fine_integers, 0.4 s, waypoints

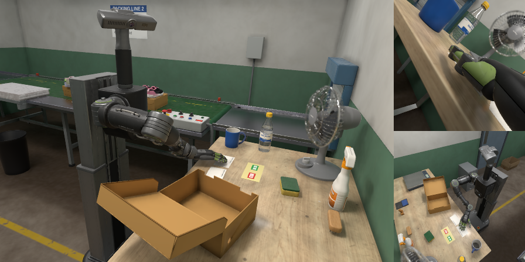R 412 170 827, 34 24 -91, 74 52 42, 25, tips 75 79 68, 27 118 101, 6 123 105, -15 118 101, -34 105 85. Camera 735 -868 1427, -34 87 -36, 92 38 4
41193,16966,82707,13379,25602,5687,2539,7522,7871,6786,2667,11759,10055,625,12302,10546,-1473,11824,10124,-3417,10541,8514

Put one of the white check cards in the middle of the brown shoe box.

40225,16940,82128,13381,25595,5686,2295,7610,7985,6491,2661,11802,10057,534,12134,10757,-1472,11994,10009,-3397,10606,8460
